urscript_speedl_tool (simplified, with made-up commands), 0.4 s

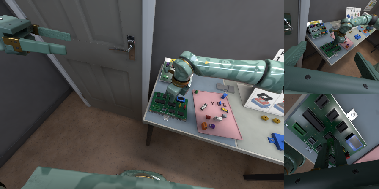R 158 445 316, 1 100 0, 71 0 71, 14. L -212 141 288, 88 37 30, 37 -16 -91, 110. Base. Camera 515, 0 79 61, 100 0 0

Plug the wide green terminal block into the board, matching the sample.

right: speedl(in_tool([0.094, -0.142, 0.015, 0.00, 0.02, -0.97]), a=5)
right: rq_move(255)
left: speedl(in_tool([0.000, 0.000, 0.000, 0.00, 0.00, 0.00]), a=5)
left: rq_move(0)
set_base([0.000, 0.000, 0.000])
